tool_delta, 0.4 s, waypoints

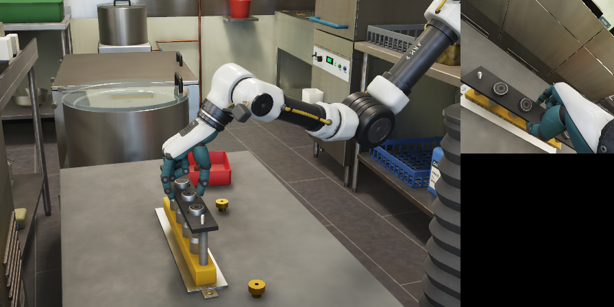R -85 423 960, 1 100 -2, -96 0 -28, 25, tips 16 20 124, 16 74 125, 6 45 62, -10 42 56, -22 42 51. Base. Camera 538, 0 34 94, 100 0 0

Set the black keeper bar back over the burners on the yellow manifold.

R500500503500500500486t500499500i500501500m500499501r500499500l500500500 B500500500
